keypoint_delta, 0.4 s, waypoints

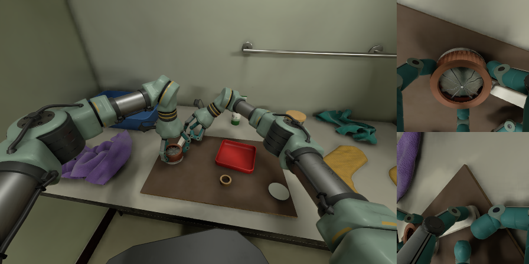R -59 433 574, -75 66 -7, 65 75 6, 9, tips 0 0 147, 16 10 109, -16 9 109. L -99 425 449, 0 100 0, -63 0 77, 70, tips 0 41 146, 39 -22 146, -37 -21 146. Base. Camera 1298, 0 60 80, 100 0 0

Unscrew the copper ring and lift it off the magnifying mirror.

R499511500498498499509509500t500512493i500500500m500500500 L498500499483499428519499572t500466487i456525477m543525477 B500500500
